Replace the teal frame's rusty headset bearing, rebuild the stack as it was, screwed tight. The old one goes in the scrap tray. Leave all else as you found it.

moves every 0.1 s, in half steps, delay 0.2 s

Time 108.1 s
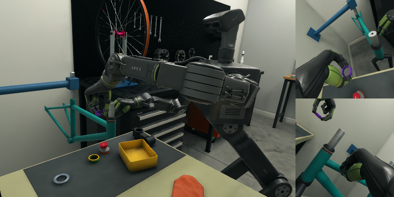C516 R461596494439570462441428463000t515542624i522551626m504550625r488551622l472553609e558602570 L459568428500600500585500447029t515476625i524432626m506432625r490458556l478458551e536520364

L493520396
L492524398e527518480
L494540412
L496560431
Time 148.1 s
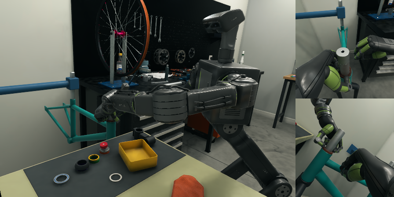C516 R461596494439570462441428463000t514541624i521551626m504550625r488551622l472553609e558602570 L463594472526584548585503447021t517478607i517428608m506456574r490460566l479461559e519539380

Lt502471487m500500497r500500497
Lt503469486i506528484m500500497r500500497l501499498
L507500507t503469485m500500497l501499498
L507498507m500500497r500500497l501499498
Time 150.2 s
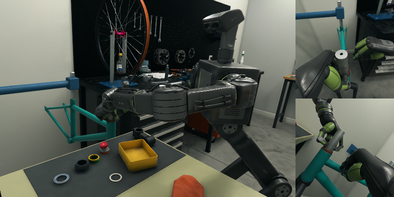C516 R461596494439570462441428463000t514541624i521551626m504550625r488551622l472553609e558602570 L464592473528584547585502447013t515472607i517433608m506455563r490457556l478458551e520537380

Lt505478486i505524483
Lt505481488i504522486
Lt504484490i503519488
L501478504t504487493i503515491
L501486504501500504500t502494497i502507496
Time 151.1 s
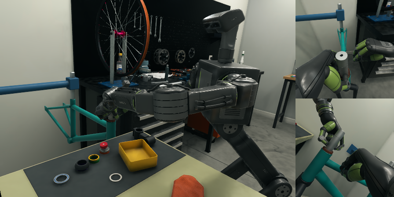C516 R461595494439570462441428463000t514541624i521551626m504550625r488551622l472553609e558602570 L464590473525584549585505447014t514472607i517431609m506455562r490457556l478458551e520538379

Lt500512500i499491499m500501505r500502506l501502505
Lt501508499i500495499m500501510r500501504l500502504
Lt502502500r500503504l501502504
L505500505i500501500m500500508r500502504l500501504
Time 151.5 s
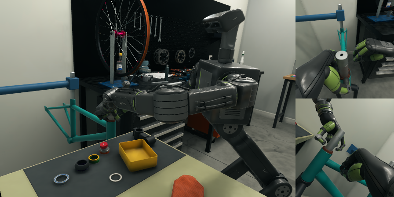C516 R461596494439570462441428463000t514541624i521551626m504550625r488551622l472553609e558602570 L463591473525584549585505447030t514484607i516421608m506457566r490459560l478460554e520538379

Lt501500500m500500510l501501504
L505504507m500499509l500500503
L507510507m500498509r500500502
L507514509m500497507
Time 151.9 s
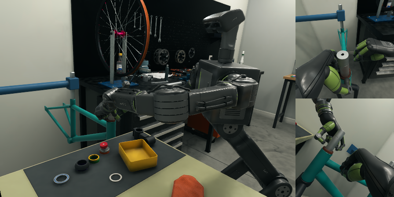C516 R461596494439570462441428463000t514541624i521551626m504550625r488551622l472553609e558602570 L463591472525584549585505447029t516484607i516422608m506458575r490461564l479461559e520538379

L507516509r500499501
Lr500499501e495496507
L509506507m500500502
L509502507m500501501
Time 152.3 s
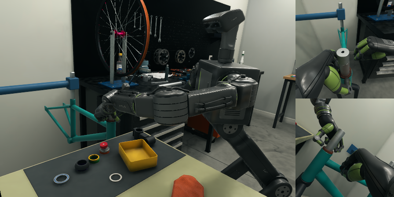C516 R461596494439570462441428463000t514541624i521551626m504550625r488551622l472553609e558602570 L463593472525584549585505447031t516484607i516422608m506455579r490460565l478461559e520539379

hold
Lm500502500
Lm500502499
Lt500498500i500502500m500501497
L511502508t501489499i501511500m500501496
L513502508t501488499i501512500m500501496
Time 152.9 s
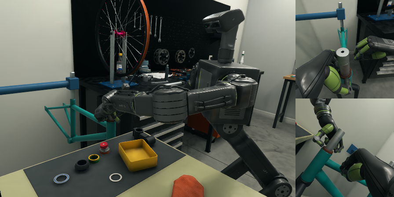C516 R461596494439570462441428463000t514541624i521551626m504550625r488551622l472553609e558602570 L463593472525584549585505447030t516484607i516422608m506455579r490460566l478461559e520539380

Lt501491500i501506500
Lt500497499i500500498m500502497r500500499l501500499
Lt500497498i500502497m500501496r500500498
Lt500496497i501505497r500500497l500500498
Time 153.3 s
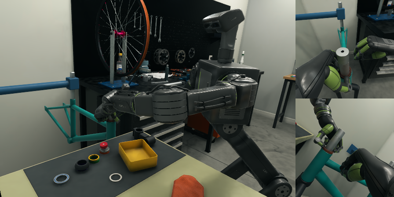C516 R461596494439570462441428463000t514541624i521551626m504550625r488551622l472553609e558602570 L463594472525584549585505447023t516479608i517429609m506454576r490460566l478461559e520539380

Lt500492498i501506499
Lt500492498i501507499l500499498
L511498508t500491497m500501498r500499499
L511496508t501490497i501508497
L511494508t501489497i501509497m500501498r500499499
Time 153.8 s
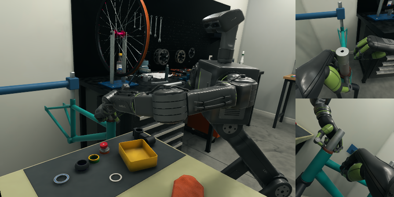C516 R461596494439570462441428463000t514541624i521551626m504550625r488551622l472553609e558602570 L463594472525584549585505447023t516479607i517429607m506454574r490460563l479460556e520539380

L511492508
Lt501488496i502511496m500501498l500500499
L511492508
L509490507
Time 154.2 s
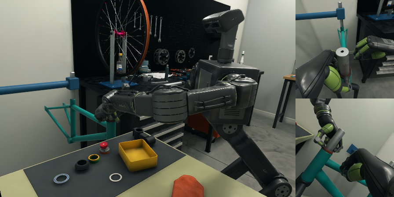C516 R461596494439570462441428463000t514541624i521551626m504550625r488551622l472553609e558602570 L463593472525584549585505447023t516479607i517428608m506454572r490459562l479460556e520538379

Lt502487496i502513495m500501498r499500499
L509490509
L509488509t502486495i502515494r500500499
Lt503485494i503515493m500502499r500500499l500500499
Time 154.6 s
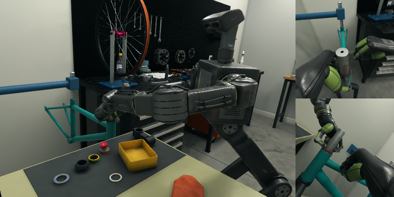C516 R461596494439570462441428463000t514541624i521551626m504550625r488551622l472553609e558602570 L463593472526584548585505447022t515478607i517428608m506454570r490459561l478460555e520538379

L507488507
L507486507t502483494i503517492m501501499
L507482507
L507478507
L507474507t503482493i503519491m500501499r500499499
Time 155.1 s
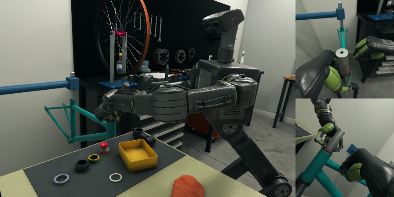C516 R461596494439570462441428463000t514541624i521551626m504550625r488551622l472553609e558602570 L463592472526584548585504447021t515478607i516428609m506455568r490459560l478460554e520538379

L507478507t503485494i503514493l501500499
L507476507t503485493i503516492m500501499
L507476507t503484493m500500499r500500499
Lt503482491i503519490
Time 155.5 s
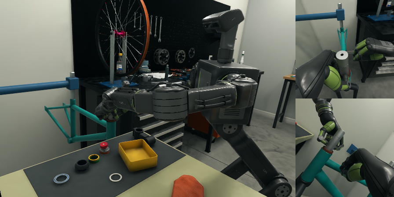C516 R461596494439570462441428463000t514541624i521551626m504550625r488551622l472553609e558602570 L464590472526584548585504447012t516472606i517432608m506456567r490458560l479460554e520537379

Lt503482491i504520489m500500499r500500499l500499499
Lt504481490i505521488m500500499
Lt503482491i504520489m500500498r500499499
L505490507500500502500t502492496i502510496m500500499
L503498507498500500500t500501500i500499500m500500501r500500501l500501501
L503502505498500498500t500503500i500497500r500501501
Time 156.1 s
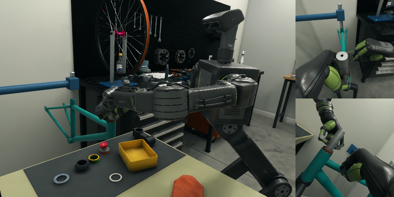C516 R461596494439570462441428463000t514541624i521551626m504550625r488551622l472553609e558602570 L464590472526584548585504447012t515471607i517432609m506455565r490458558l478459553e520536379

Lt500505500i499495500
L503502505498502500500t499511501i499489499m500500502r500500502l500500502
Lt499510501i499491499m500500503r500500502l501501504
Lt500507500i499495499m500502507
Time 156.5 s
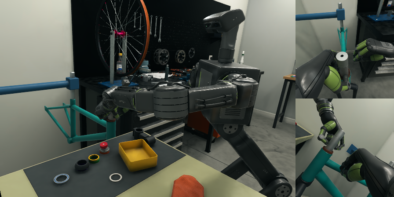C516 R461596494439570462441428463000t514541624i521551626m504550625r488551622l472553609e558602570 L464590473527584547585503447021t515477607i516427609m506455565r490458560l478460554e519537380

Lt501503499m500502508r500500502l501501503
Li500501500m500500507r500500502l500500502
Lm500499508l500500502
L507504507m500499508r500500502
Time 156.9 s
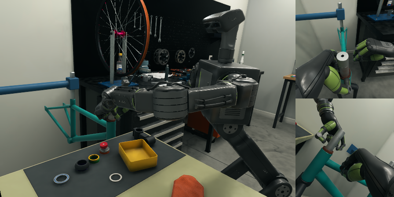C516 R461596494439570462441428463000t514541624i521551626m504550625r488551622l472553609e558602570 L463590472527584547585503447029t515484607i516422608m506458571r490458563l479461558e519537380

L507508507m500498508
L507512509m499498507
L507514509r500501501
L509514509
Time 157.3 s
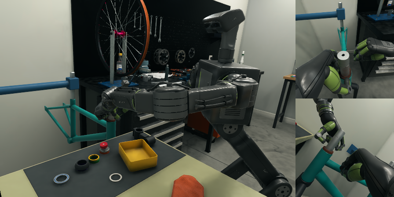C516 R461596494439570462441428463000t514541624i521551626m504550625r488551622l472553609e558602570 L463591472527584547585503447030t515484607i516422608m506457577r490458564l479461559e519537380

L509512509r500501501
L509510509m500499503
hold
Lm501499502r500500501
